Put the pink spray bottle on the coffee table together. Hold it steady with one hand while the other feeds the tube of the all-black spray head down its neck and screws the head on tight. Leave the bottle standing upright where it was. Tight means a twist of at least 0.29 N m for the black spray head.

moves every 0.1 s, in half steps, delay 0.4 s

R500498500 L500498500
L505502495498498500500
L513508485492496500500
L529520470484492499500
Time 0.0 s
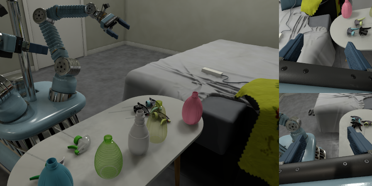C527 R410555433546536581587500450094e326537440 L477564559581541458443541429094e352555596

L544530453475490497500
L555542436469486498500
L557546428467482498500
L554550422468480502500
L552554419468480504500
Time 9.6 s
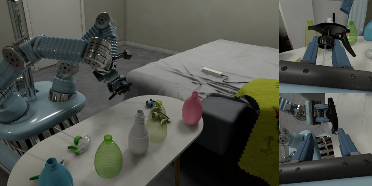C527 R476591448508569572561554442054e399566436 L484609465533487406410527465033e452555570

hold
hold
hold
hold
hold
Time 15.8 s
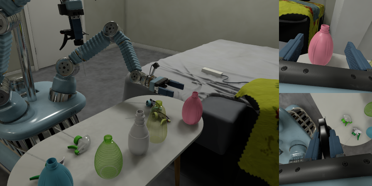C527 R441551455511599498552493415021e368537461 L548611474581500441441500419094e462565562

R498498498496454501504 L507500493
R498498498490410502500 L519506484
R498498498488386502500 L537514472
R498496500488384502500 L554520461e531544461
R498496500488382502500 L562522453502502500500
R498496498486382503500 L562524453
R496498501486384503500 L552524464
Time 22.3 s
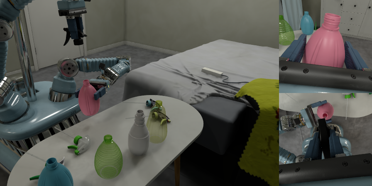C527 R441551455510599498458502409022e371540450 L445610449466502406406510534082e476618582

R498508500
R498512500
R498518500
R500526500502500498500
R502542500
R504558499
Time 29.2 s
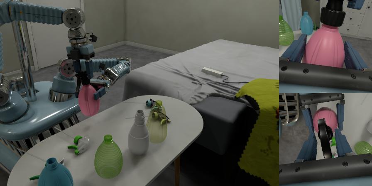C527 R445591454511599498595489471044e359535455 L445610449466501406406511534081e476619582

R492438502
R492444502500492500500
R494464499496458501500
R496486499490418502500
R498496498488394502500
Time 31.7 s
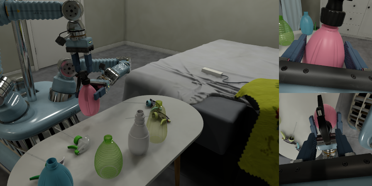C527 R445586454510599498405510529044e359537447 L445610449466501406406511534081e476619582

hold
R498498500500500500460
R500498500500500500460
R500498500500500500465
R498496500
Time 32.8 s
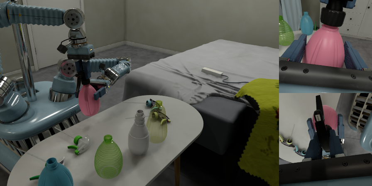C527 R445591454510599498405510529021e359537447 L445610449466501406406511534081e476619582

R498496500512616498500
R498496500512616498500
R498496500514618497500
R498496500514616497500
R496496501514616497500
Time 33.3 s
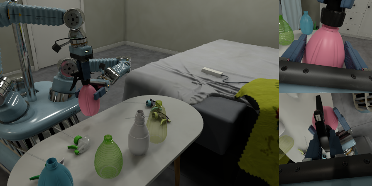C527 R445591454511599498438508578021e359536448 L445610449466502406406511534081e476618582

R498496500514618497500
R498496502514616497500
R498496502516618497500
R498496502516618497500
R498496500516616497500
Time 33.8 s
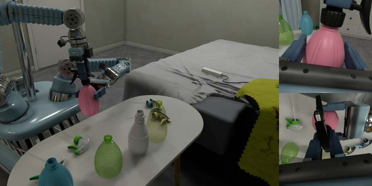C527 R445591454511599497542498591021e358535451 L445610449466502406407511534081e476618582

R498496500514612497500
R498496500512602498500
R498496500510586498500e501498516
R498496500508568498500
R498496500506548499500
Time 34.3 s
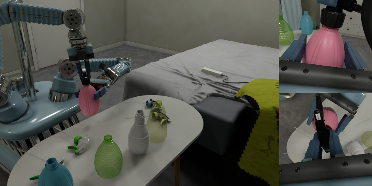C527 R445591454510599498597490523021e359535453 L445610449466502406406511534081e476618582

hold
L500498500500496500500
hold
hold
R498496498500504498529
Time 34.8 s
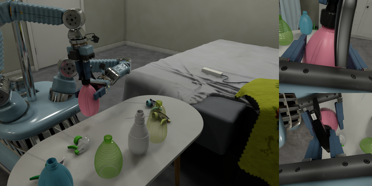C527 R445591454510599499590490457021e359535456 L445610449465502406407511535081e476620582

hold
R498496500500502500500
hold
R498496500
R496484499
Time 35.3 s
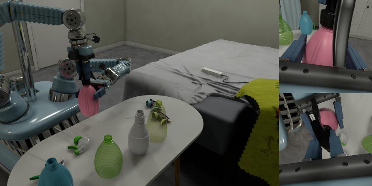C527 R445591454511599498588490454028e359535456 L445610449466502406407510534081e476619582

R494466499500500500505
R492438502
R490416502500500500507 L500496500
R488402502 L515494501500496500500
R488402502 L535492503500490502500
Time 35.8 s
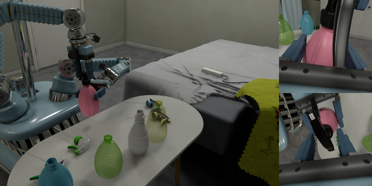C527 R445590454510599498588490453050e359535456 L445610449467502406406510533081e476617582

R488416502 L567490508501480506500
R490438502500500500500 L594488510503472507500
R494464501 L614488513503466507500
R498486500500500500503 L621488513503464506500
L625492515503462506500
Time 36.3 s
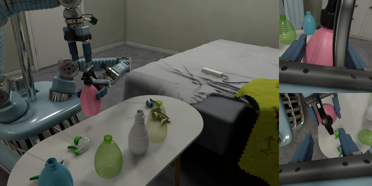C527 R443569455511599498588490453058e361535458 L450609449471502404405509529081e475615585

R498498498 L625492513503462506500
L627492512503462504500
L626492510502462502500e485420485
L626494510502460502500e486418472
L622494509502462502500e489426463
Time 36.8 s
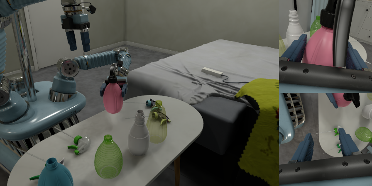C527 R442563455511599498588490453058e362535459 L479607453499503400400503501081e471601591

L622498511502462502500
L620498510500462500500
L620498510500460498500
L620500508500460498500
L617502506500462498500
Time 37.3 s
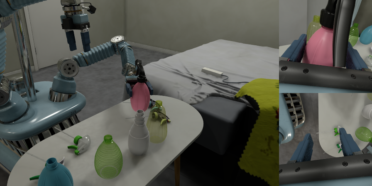C527 R442563455511599498588490453061e362535459 L511607456531505405405501469081e468585585

L619502506500462498500
L619504506498462498500
L617504506497462496500e517510421
L601514505497466496500
L580522503497472496500
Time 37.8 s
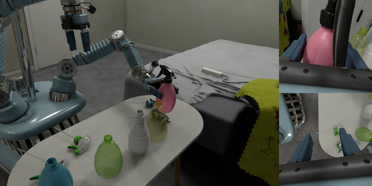C527 R442563455511599498588490453061e362535459 L538607458557504418418501443081e470580573

L551540500498480498500
L526550497
L506548497
L500536500
L496520499500500500500
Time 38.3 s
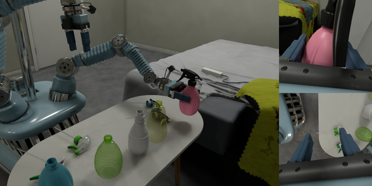C527 R442563455511599498588490453061e362535459 L565610460578501437437501422081e474584557

L497510496
L498502498
hold
hold
L498498500500500500513
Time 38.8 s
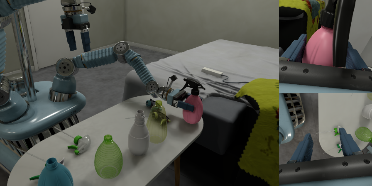C527 R442563455511599498588490453061e362535459 L568621460581500441441500419081e477591555

hold
hold
hold
L494494501
L489494506
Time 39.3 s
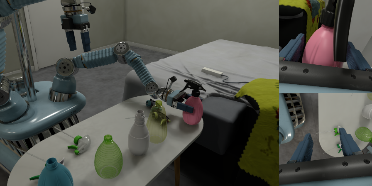C527 R442563455511599498588490453061e362535459 L568622460581500441441500419094e477592554

L478490514
L466486525
L453478533
L443468542e473444542
L432458550
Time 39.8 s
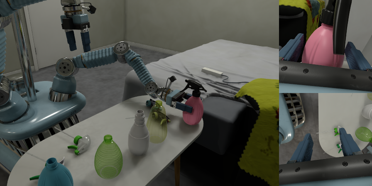C527 R442563455511599498588490453061e362535459 L566621461581500441441500419094e476590556

L429452552
L432454548
L446462539
L464474525
hold
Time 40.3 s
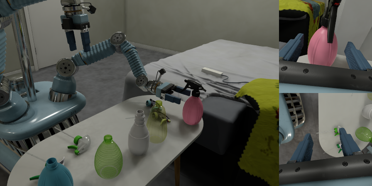C527 R442563455511599498588490453061e362535459 L554615470581500441441500419094e471580565

L494494501
hold
hold
hold
hold
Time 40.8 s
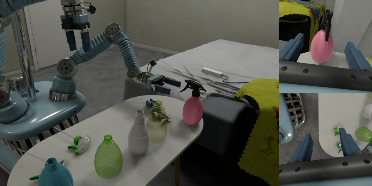C527 R442563455511599498588490453061e362535459 L544609477581501441441500419094e463569573

hold
hold
hold
hold
hold
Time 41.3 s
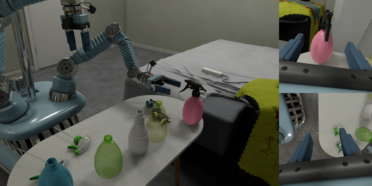C527 R442563455511599498588490453061e362535459 L544609477581500441441500419094e463569573

hold
hold
hold
hold
hold
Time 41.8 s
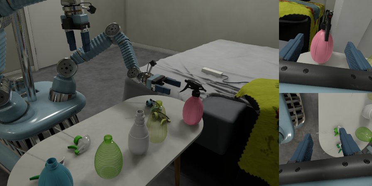C527 R442563455511599498588490453061e362535459 L544609477581500441441500419094e463569573

done
